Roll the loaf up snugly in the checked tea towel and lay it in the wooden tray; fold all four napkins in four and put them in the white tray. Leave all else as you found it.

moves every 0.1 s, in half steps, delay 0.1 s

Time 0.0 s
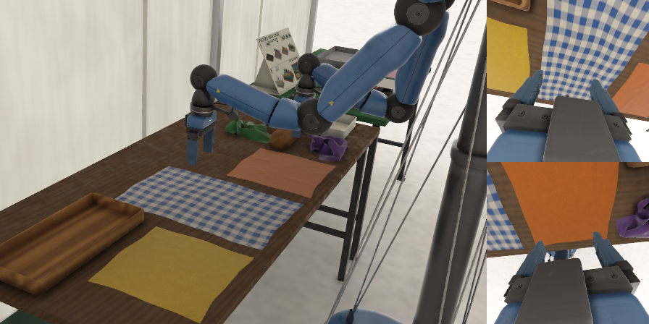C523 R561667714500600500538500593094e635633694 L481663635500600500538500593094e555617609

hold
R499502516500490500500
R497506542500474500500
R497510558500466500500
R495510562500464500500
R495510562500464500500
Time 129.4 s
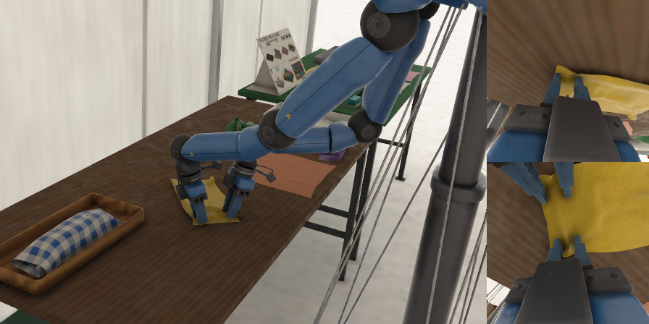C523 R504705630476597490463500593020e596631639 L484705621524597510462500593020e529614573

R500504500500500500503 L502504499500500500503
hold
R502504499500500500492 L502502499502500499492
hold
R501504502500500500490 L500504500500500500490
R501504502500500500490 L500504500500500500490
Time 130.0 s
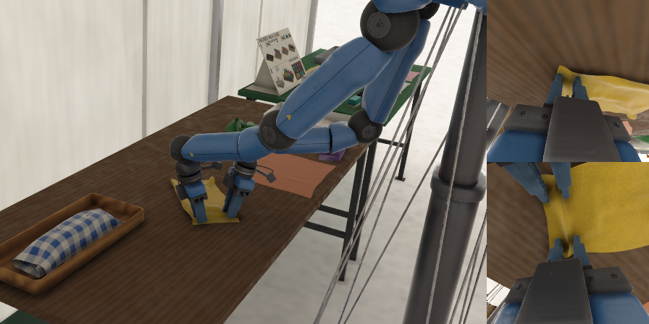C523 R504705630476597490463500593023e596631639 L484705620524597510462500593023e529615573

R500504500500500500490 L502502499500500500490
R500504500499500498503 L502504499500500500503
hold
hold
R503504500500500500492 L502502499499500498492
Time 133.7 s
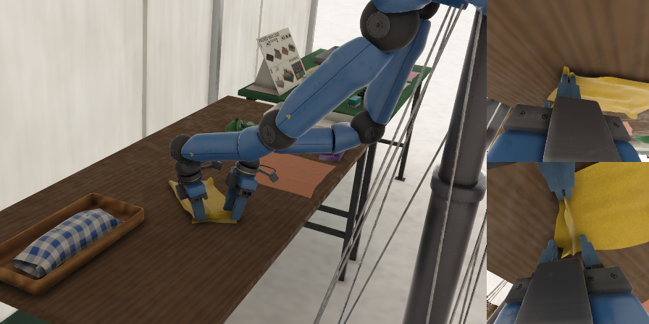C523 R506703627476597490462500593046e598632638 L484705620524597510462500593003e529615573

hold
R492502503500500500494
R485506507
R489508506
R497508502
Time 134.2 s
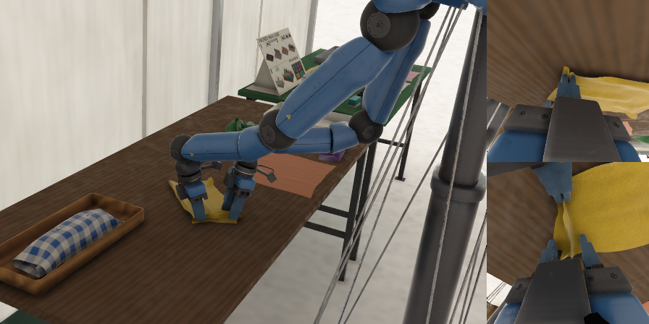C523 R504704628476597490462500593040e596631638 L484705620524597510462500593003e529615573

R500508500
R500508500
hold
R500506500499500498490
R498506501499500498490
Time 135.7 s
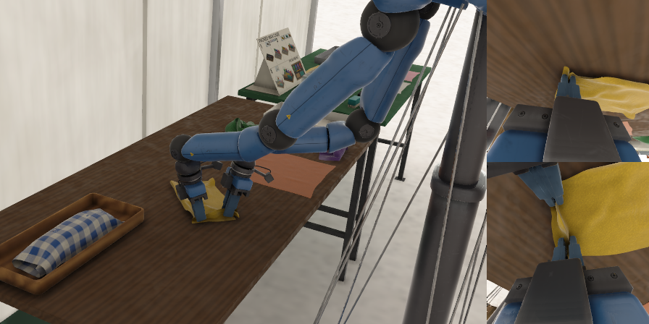C523 R503705630476597491463500593004e594631639 L484705620524597510462500593003e529615573

R499506506500500500500
hold
hold
hold
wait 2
R501484504500504500500 L498480504500504500500
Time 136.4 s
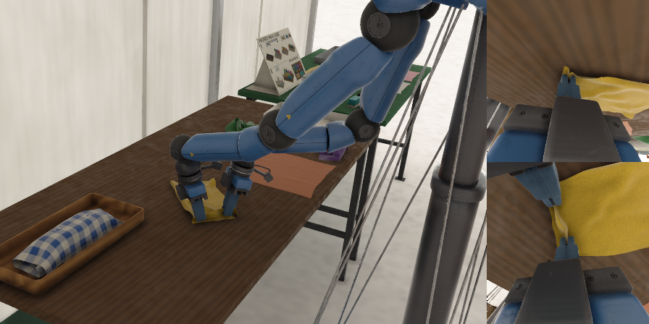C523 R502705630476597490462500593003e594631639 L484705620524597510462500593003e529615573

R499460506500508500500 L497458510500510500500
R498448507500510500500 L494448512500512500500
R499446506500510500500 L496448511499510498500
R501446504502512499500 L496446511500510500500
R500452503500510497500 L497450510500510500500
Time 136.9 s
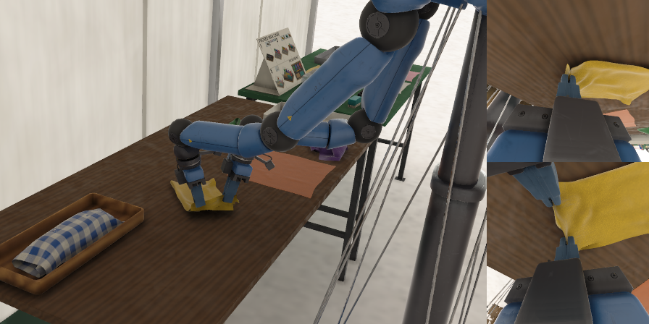C523 R502692632475597493471500596003e596631639 L483691624524597508471500596002e531616573

R498472501499506498500 L499472506
R498490501 L498492501
hold
hold
R495466516500492500500 L499464511502492503500
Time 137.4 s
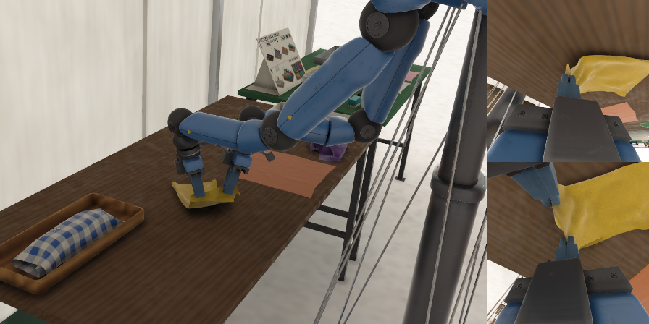C523 R502688632476597493474501597003e596631639 L483688624525597507473500596002e531615573

R489430534500482500500 L500428523506484505500
R487418543501480502500 L502420526508482507500
R491422540500480500500 L504424525508480507500
R494428538500480500500 L503428523508480507500
R496432534500480500500 L503432523508480507500
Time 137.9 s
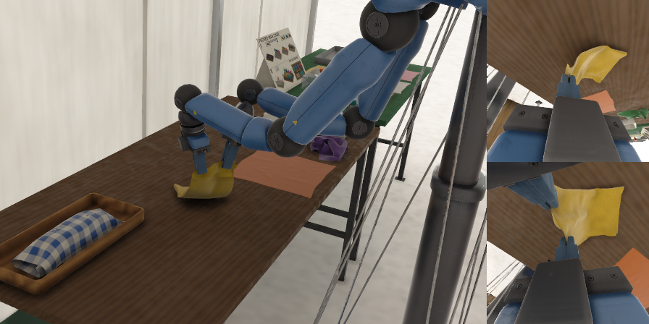C523 R499667643477597488457500590003e590630642 L483667631516597517457491590002e535619571

R502436532502480499500 L506436524508480507500
R506440531501480502500 L507440522508480507500
R508444529506478508500 L510444523509478505500
R509448528511478514500 L512446521512476503500
R512450529512478519500 L518448519514478502500
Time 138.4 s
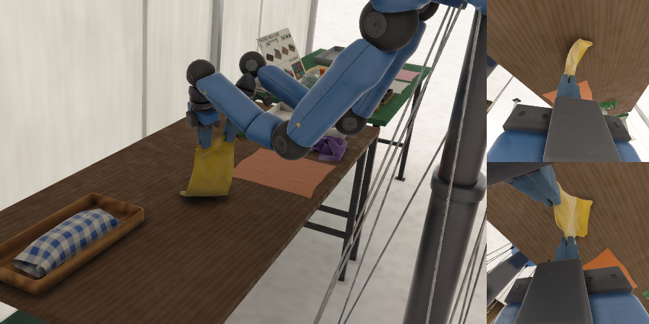C523 R500651651473596488439493579003e587629645 L485651637506596528440481578002e539620571

R514450527512476519500 L523450517514478502500
R512452526513476517500 L528454514512476503500
R514456525513476517500 L530456512512476503500
R517458522512476519500 L534458511514476502500
R519458521513476520500 L539458511514476502500
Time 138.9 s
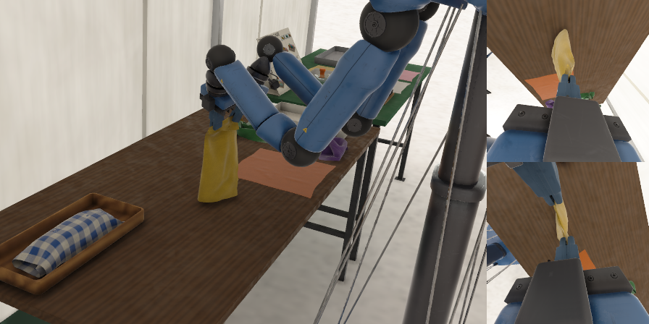C523 R504638658459591491426473561003e592630646 L492638641496591541425470559002e545624569

R523462520513476520500 L543462510512478503500
R526464518512476519500 L545464508512478503500
R529468515513476517500 L548468506514476502500
R528472514513478517500 L546474504512478503500
R519484508506486511500 L528484504507488502500
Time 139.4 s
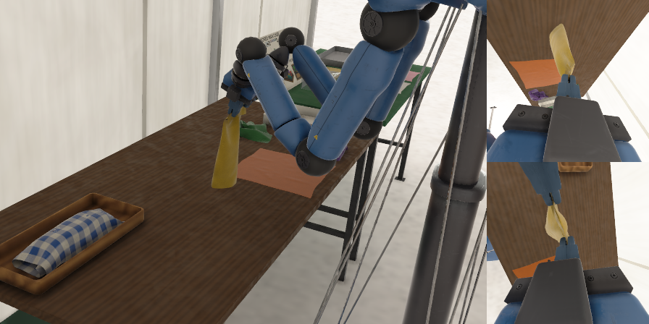C523 R511629663445583491421452539003e600632646 L505629643483585549415462538002e554628565

R505494504502496503500 L508494501503496500500
hold
R497502500
hold
hold
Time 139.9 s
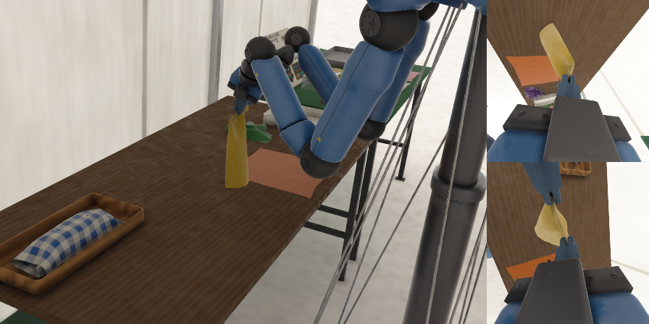C523 R512628663444582491421451537003e601632646 L506628643483585550415462536002e555628565

L503498498
R503500500
hold
hold
hold
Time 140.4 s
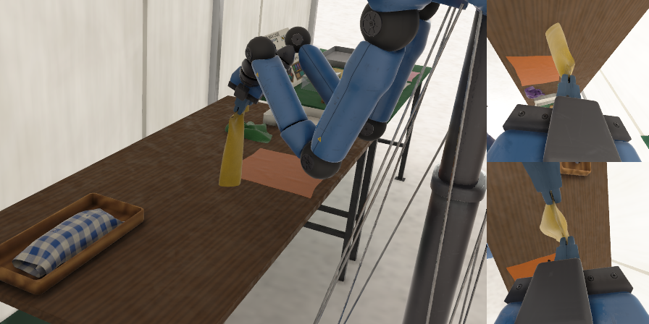C523 R512628663444582491421451537003e601632646 L506628643483585550415461536002e555628565

hold
hold
hold
hold
hold
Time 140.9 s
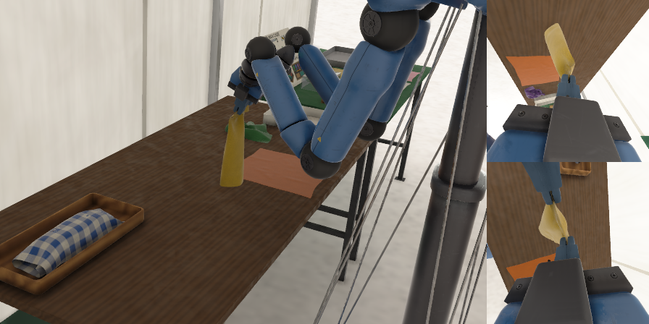C523 R512628663444582491421451537003e601632646 L506628643483585550415461536002e555628565

hold
hold
hold
hold
hold
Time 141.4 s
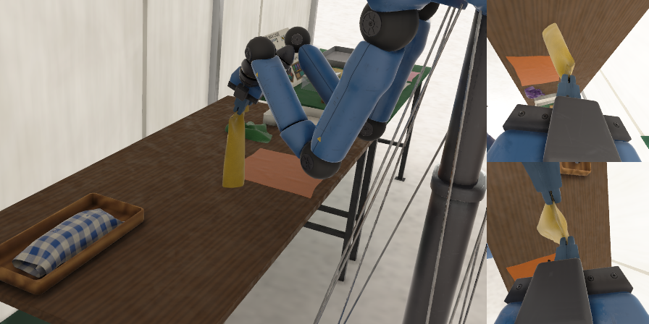C523 R512628663444582491421451537003e601632646 L506628643483585550415461536002e555628565

hold
hold
hold
hold
hold
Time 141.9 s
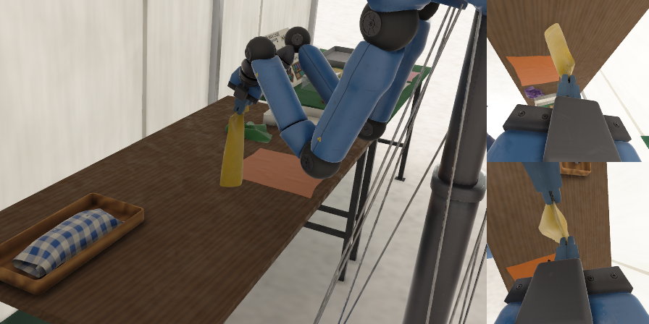C523 R512628663444582491421451537003e601632646 L506628643483585550415461536002e555628565

hold
hold
hold
hold
B500497500
B500494500
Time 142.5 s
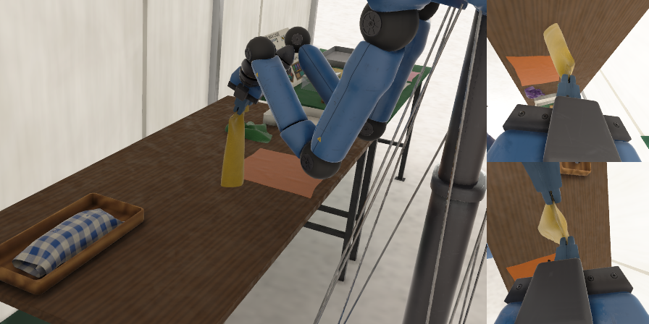C523 R512628663444582491421451537003e601632646 L506628643483585550415461536002e555628565

B500490500
B500486500
B500481500
B500478500
B500474500
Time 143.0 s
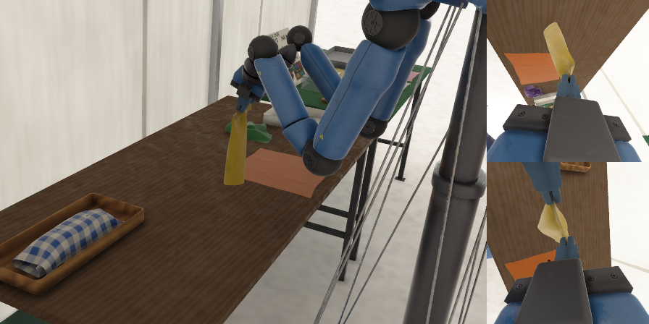C523 R515628670444582491421451537003e604632654 L509628650483585550415461536002e559628573

B500471500
B500467500
B500464500
B500461500
B500458500
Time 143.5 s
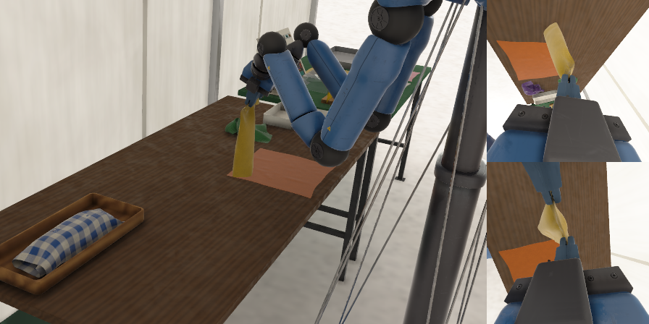C523 R522628687444582491421451537003e612632672 L516628666483585550415461536002e566628591

B500455500
B500453500
B500450500
B500448500
B500446500
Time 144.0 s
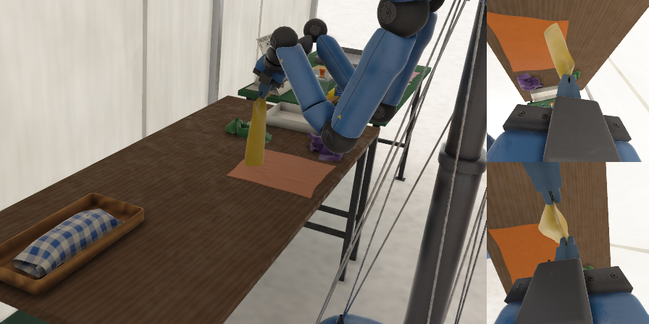C523 R532628711444582491421451537003e622632696 L526628691483585550415461536002e577628615

B500444500
B500443500
B500442500
B500440500
B500439500
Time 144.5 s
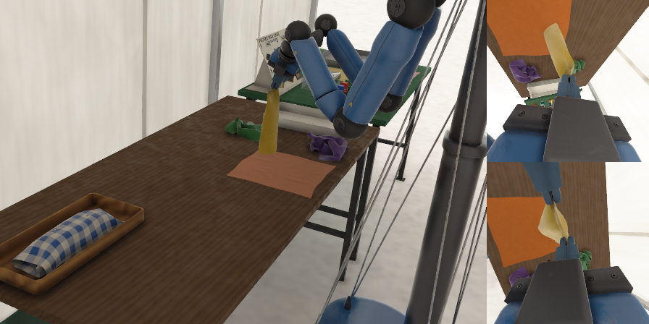C523 R545628740444582491421451537003e635632726 L539628720483585550415461536002e589628645

B500439500
B500439500
B500439500
B500439500
B500440501
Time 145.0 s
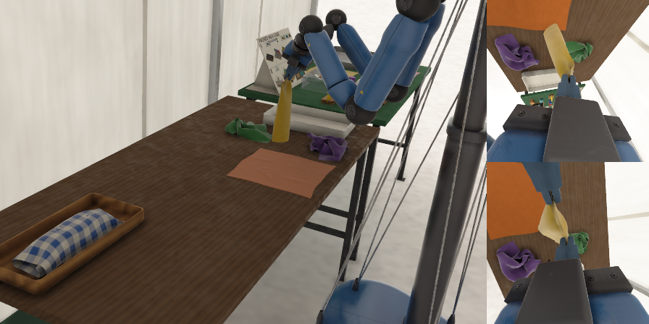C523 R558628772444582491421451537003e648632758 L552628752483585550415461536002e602628677

B500441501
B500442500
B500443500
B500444500
B500446500
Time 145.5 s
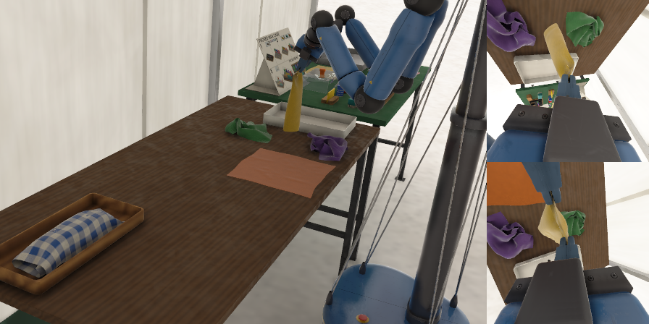C523 R571628802444582490421451537003e661632787 L565628782482585550415461536002e615628706

B500448500
B500451500
R500498497500500500500 B500453500
B500456500
B500459500
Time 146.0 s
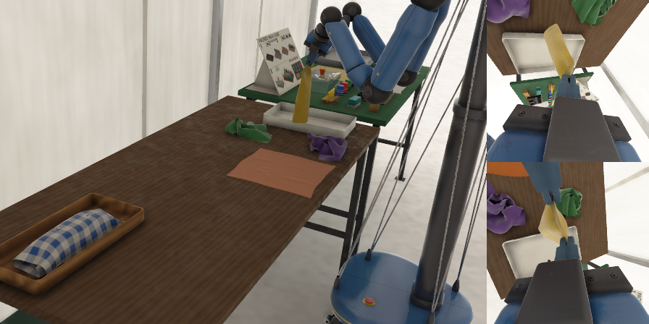C523 R582628827444582490421451537003e671632812 L576628807482585550415461536002e626628731

R500500500 B500462500
B500465500
B500468500
B500472500
B500476500
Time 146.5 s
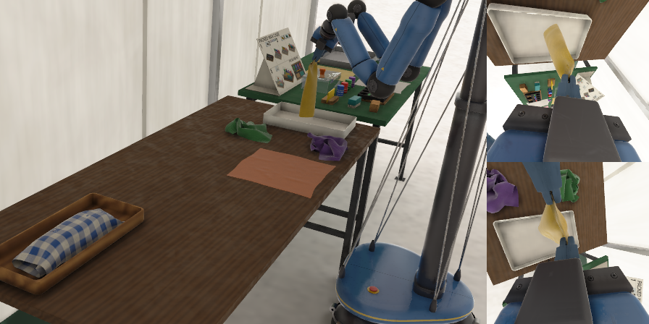C523 R589628846444582490421451537003e679632830 L583628826482585550415461536002e633628749

B500480500
B500483500
B500487500
B500491500
B500495500
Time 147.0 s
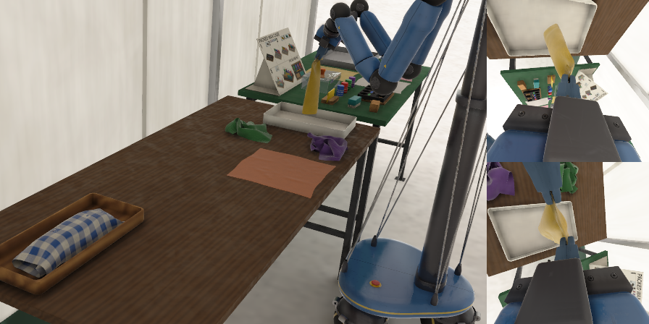C523 R593628855444582490421451537003e682632837 L587628835482585550415461536002e636628756

hold
hold
hold
hold
hold
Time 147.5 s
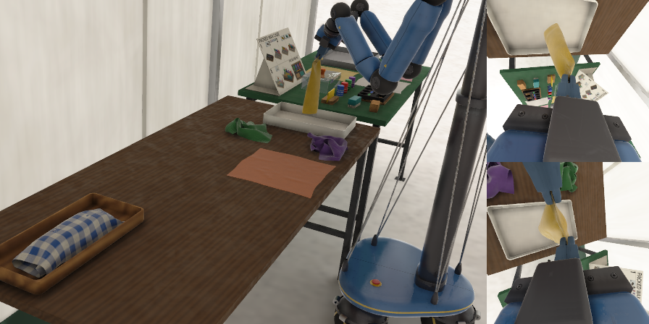C523 R593628855444582490421451537003e682632838 L587628835483585550415461536002e636628757

hold
hold
hold
hold
hold
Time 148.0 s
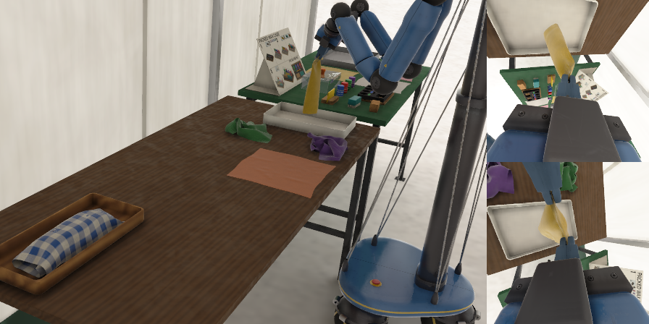C523 R593628855444582490421451537003e682632838 L587628835482585550415461536002e636628757

hold
hold
hold
hold
hold
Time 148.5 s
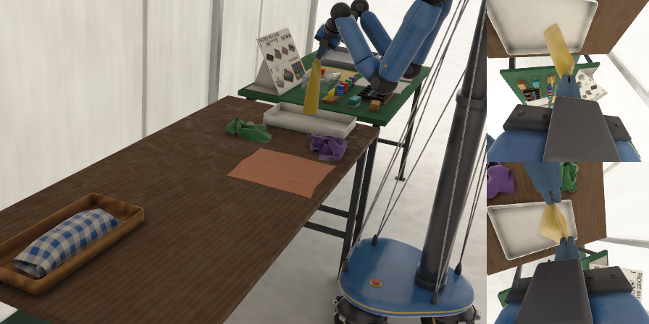C523 R593628855444582490421451537003e682632838 L587628835482585550415461536002e636628757

R500508500498506497500 L500508500497494500500
R500518500495512491500 L498518501496488498500
R498522501494512489500 L498524501496486498500
R498522501494512492500 L500524500496486498500
R500522500494514492500 L500522500496486498500
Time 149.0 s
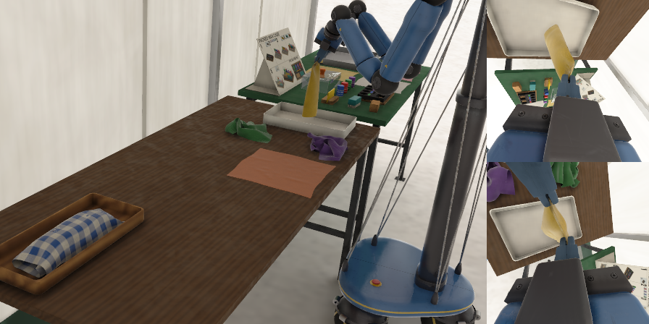C523 R593633855449585491422458546003e682632838 L587633835479587545411464528002e638629756

R500520500494514489500 L498520501494484499500
R500520500494512489500 L498520501494484499500
R500520500495512491500 L500520500496486498500
R500512500 L500512500
R500502500499502498500
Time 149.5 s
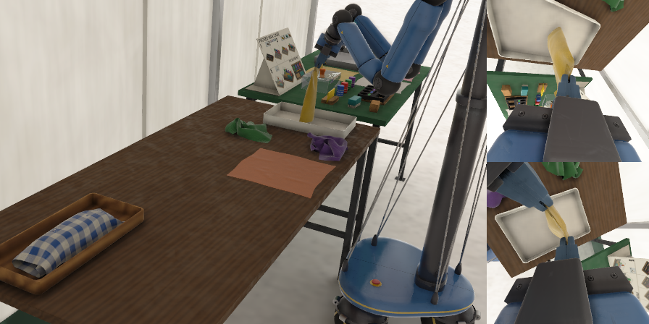C523 R593638855455589493424466556003e681632838 L587638836475589539408466519002e639629757

hold
hold
hold
L500500500
hold
R498498501 L500502500
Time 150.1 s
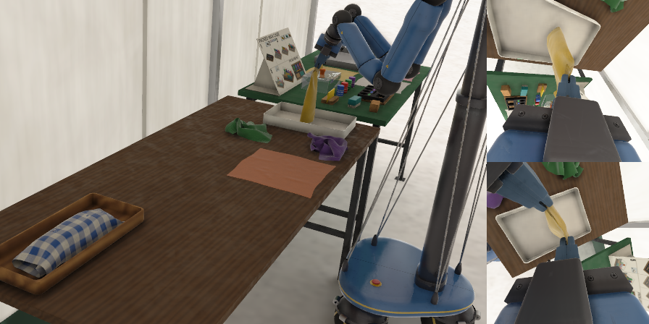C523 R593638855455589492424467556003e680632838 L587638836475589539408466519002e639629757

hold
R500500500
hold
hold
hold
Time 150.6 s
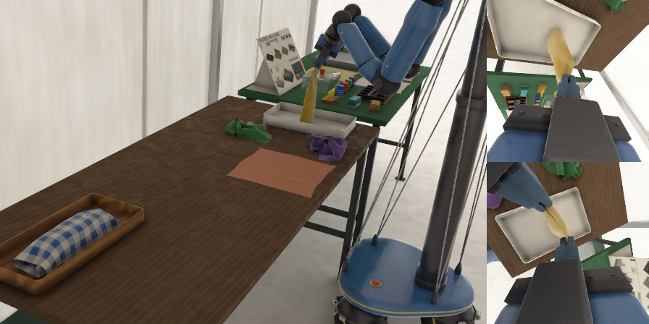C523 R593638855455589492424467556003e680632838 L587638836475589539408466519002e639629757

hold
hold
hold
hold
hold
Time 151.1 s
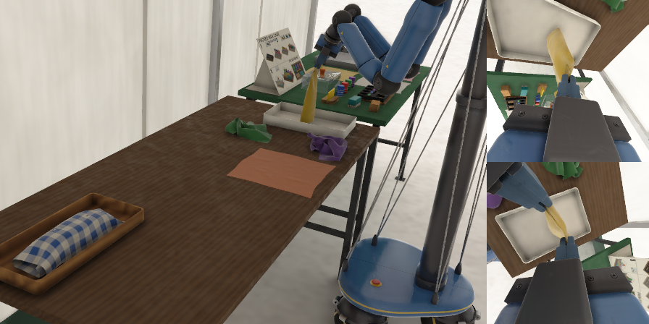C523 R593638855455589492424467556003e680632838 L587638836475589539408466519002e639629757

hold
R515508493499498498500 L514508495498500497500
R527516489499498496500 L527516489496502495500
R524518492499496496500 L525518490498504497500
R512518496499496496500 L512520496498504497500
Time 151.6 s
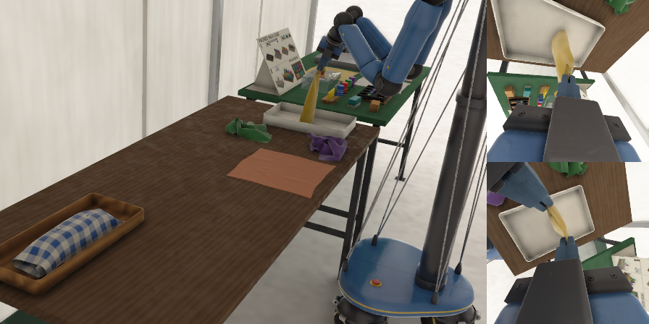C523 R597641854457590491423469555003e684633836 L591641834478590538407468521002e641630755

R494520505498496491500 L491520505495504494500
R471522515497496490500 L471520515494504489500
R447520526496498488500 L448520525494504489500
R430520531496498488500 L430520531494502489500
R429520532494496489500 L426520532494502489500
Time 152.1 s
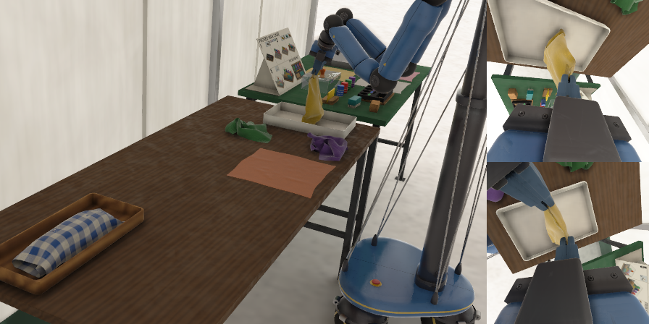C523 R587646859467593487418478553003e672630841 L581647839487593534406478526002e633626762

R435522530495496491500 L434522529494502489500
R444524526497496490500 L444524526494504489500
R453528521496496488500 L453528521496506488500
R458532520495496486500 L458532520496506488500
R459536519495494486500 L459536519493506488500
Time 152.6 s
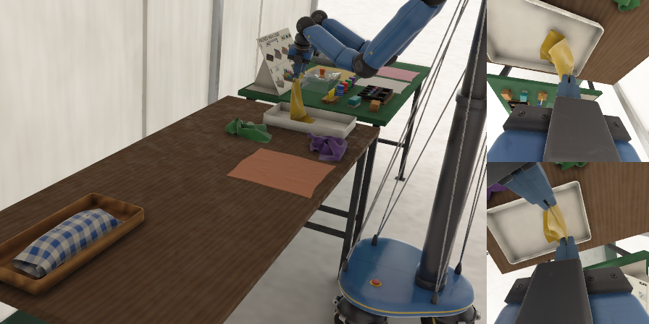C523 R571654865479596481414491550003e655621848 L565655846500596529405491531002e619616772

R461538518495494486500 L461538518493506488500
R465540517496494488500 L462540517494506489500
R467542516500494497500 L467542516499506498500
R467542516505494506500 L467544513503504508500
R468544515506494511500 L469544512506504511500
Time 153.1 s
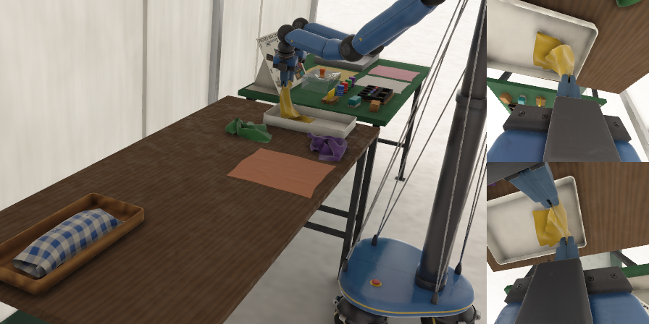C523 R561666870486597478411497545003e644612853 L555667851506596526407496536002e608604779

R470546513505494514500 L470546513504506512500
R470548513507494512500 L470550513504506512500
R474546512506496511500 L473548514504506512500
R485530507503498508500 L483530508
hold
